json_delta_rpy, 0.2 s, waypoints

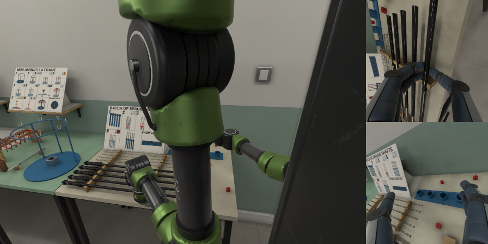R 682 286 910, 77 51 -39, 42 -86 -30, 126, tips 0 -75 146, 12 74 147, -12 74 147. L 376 434 755, 65 3 -76, -75 -4 -66, 7, tips 0 11 145, 12 -13 147, -12 -13 147. Base. Camera -180 155 1364, 89 21 -40, 22 -97 -2

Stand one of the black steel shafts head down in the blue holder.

{"right": {"position": {"x": 0.0, "y": 0.0, "z": -0.1}, "thumb": {"thumb_x": 0.0, "thumb_y": 0.1, "thumb_z": 0.0}, "index": {"index_x": 0.0, "index_y": -0.1, "index_z": 0.0}, "middle": {"middle_x": 0.0, "middle_y": -0.1, "middle_z": 0.0}}, "left": {"grip": 0.00, "thumb": {"thumb_x": 0.0, "thumb_y": -8.1, "thumb_z": -3.5}, "index": {"index_x": 0.0, "index_y": 5.5, "index_z": -2.0}, "middle": {"middle_x": 0.0, "middle_y": 5.4, "middle_z": -2.0}}, "base": {"forward": 0.0, "left": -0.1, "turn_left": 0.0}}
